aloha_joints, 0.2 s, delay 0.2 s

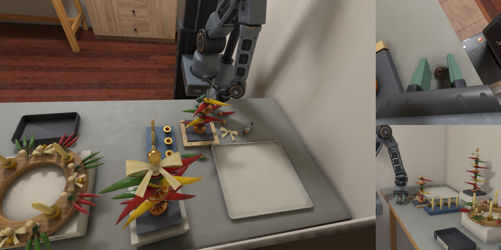R joints -13 25 140 -49 54 -17, 303 -62 825, -20 -67 -71, -96 29 0, 32. Torso joints 440. Base. Camera 854 -262 1392, -59 18 -78, 13 98 13
[-0.227, 0.429, 2.441, -0.863, 0.937, -0.289, 0.34, 0.440, 0.000, 0.000, 0.000]

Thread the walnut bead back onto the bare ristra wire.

[-0.227, 0.434, 2.441, -0.867, 0.933, -0.283, 0.16, 0.440, 0.000, 0.000, 0.000]
